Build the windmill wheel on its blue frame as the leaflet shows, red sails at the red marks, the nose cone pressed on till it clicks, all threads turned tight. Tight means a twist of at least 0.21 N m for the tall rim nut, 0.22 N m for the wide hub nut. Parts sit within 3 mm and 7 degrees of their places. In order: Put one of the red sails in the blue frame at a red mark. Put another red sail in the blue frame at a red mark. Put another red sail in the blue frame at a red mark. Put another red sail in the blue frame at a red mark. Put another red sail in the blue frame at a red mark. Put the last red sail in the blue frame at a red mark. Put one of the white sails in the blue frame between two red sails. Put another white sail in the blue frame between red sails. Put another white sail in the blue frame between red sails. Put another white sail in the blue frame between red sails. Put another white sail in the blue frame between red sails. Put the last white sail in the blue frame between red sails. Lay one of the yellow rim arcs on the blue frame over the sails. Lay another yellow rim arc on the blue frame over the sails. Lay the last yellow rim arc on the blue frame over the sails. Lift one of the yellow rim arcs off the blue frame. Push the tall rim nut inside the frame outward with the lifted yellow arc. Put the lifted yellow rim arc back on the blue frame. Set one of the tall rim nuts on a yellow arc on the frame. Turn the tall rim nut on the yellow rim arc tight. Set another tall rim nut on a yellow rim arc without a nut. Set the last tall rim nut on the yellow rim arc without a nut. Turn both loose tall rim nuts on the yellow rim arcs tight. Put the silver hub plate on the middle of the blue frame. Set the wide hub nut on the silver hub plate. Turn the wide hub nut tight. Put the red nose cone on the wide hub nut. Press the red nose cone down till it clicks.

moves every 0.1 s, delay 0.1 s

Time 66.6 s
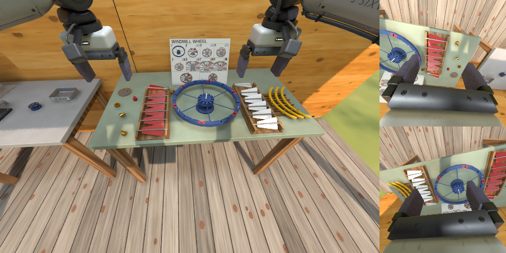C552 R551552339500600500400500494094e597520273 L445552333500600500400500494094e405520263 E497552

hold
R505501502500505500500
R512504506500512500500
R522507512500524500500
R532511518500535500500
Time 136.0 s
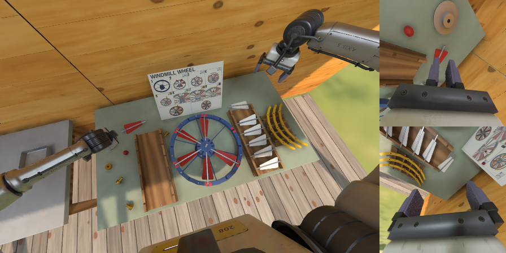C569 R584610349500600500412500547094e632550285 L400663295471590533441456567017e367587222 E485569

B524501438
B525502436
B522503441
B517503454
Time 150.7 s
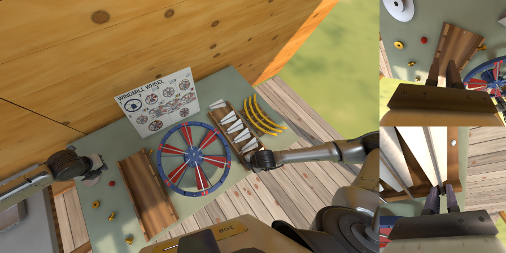C569 R583692266499600499551500414014e644591266 L404654257501600500579500562018e359570199 E485569

hold
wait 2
R500498500
R500491500
R500487500500499500500
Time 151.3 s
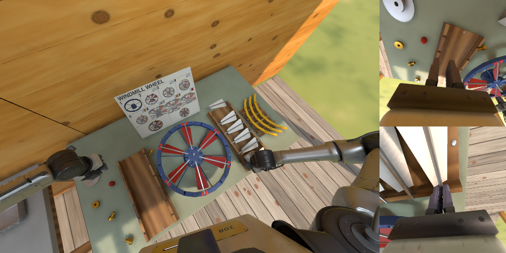C569 R583692267499600499551500414006e644590266 L404654257500600500579500562018e360570199 E485569

R499487500500497500500
R495487501500490500500
R489484501500478499500
R483482501501465499500
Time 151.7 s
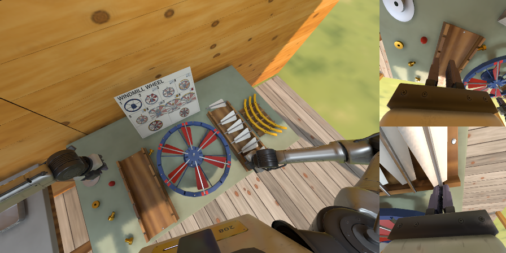C569 R582687267499600499556500417006e645589265 L404654257501600500579500562018e360570199 E485569

R478481501501455500500e491499515
R475481501500449500500e488499520
R474480502501446500500e485499523
R474481502501445500500e484500523
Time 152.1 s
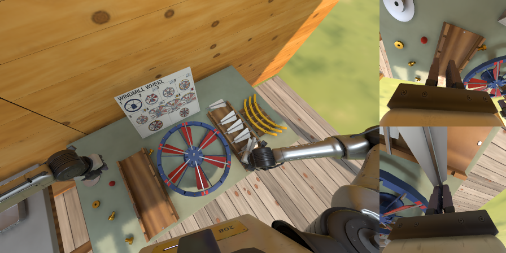C569 R574679267500600500593500463006e642588270 L404655257501600500579500562018e360570200 E485569

R474480502501446500500e482497525
R474481502500446500500e481498524
R474481502501446501500e482499521
R474484501500446501500
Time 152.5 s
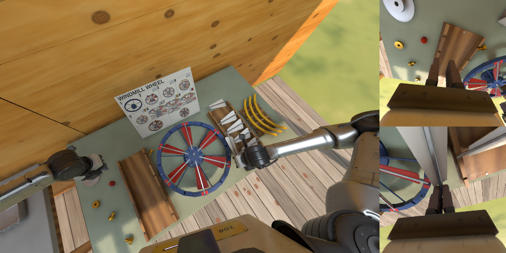C569 R562671268499600500588500547006e633588282 L404655257500600500579500562018e360571200 E485569

R474487501500446501500
R474491502501446501500e474501523
R474495502501446501500e473501523
R474499500500446501500
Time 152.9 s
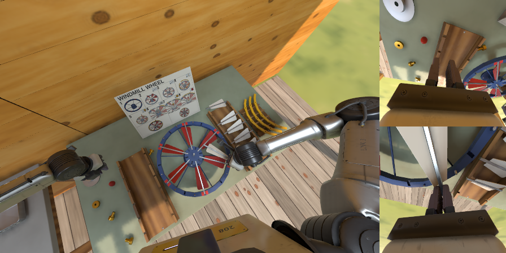C569 R553666268498600500540501592006e625587290 L404654257500600500579500562018e360570199 E485569

R474500501500446501500e469501522
R474500502500446501500e468499521
R474500501500446501500e464496522
R474500501500446501500e465499518
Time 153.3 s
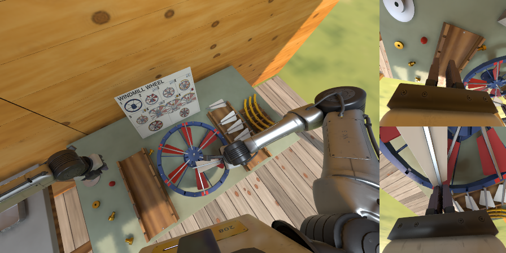C569 R542666269498600498465501594006e612588299 L404655257500600500579500562018e360570200 E485569

R474499501500446501500
R474499501500446501500
R474500502500445501500e462493515
R474502501499445501500e462493513
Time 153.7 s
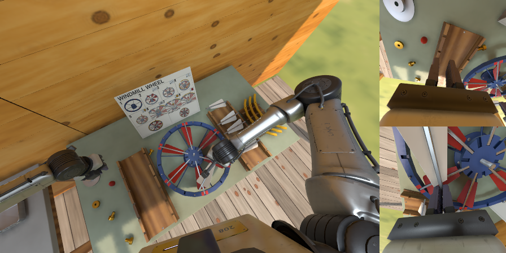C569 R531665269498600497410500543006e597585307 L404654257500600500579500562018e360570200 E485569

R475507500499446500500e461498510
R475515501500448500500e462505507
R476524501500450500500e466516502
R480527501499458500500e475520499
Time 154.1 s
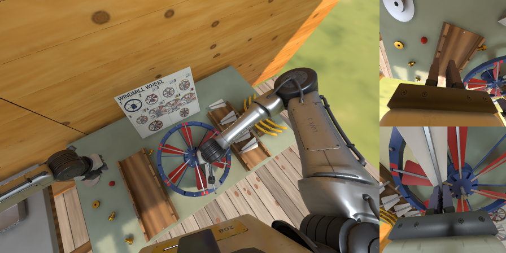C569 R521669269501600496405500469006e581585311 L404655257500600500579500562018e360570200 E485569

R486522501499470500500
R492514501500482501500
hold
hold
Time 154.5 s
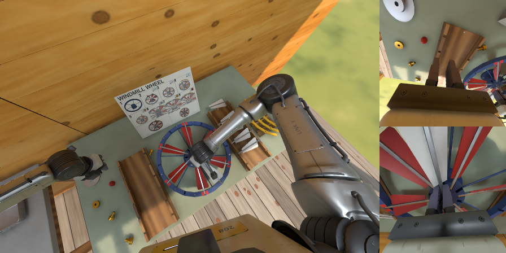C569 R514678270502600496430499429006e572590311 L404654257500600500579500562018e360570199 E485569

L500500500
R501500500500500499500
R500500500
hold
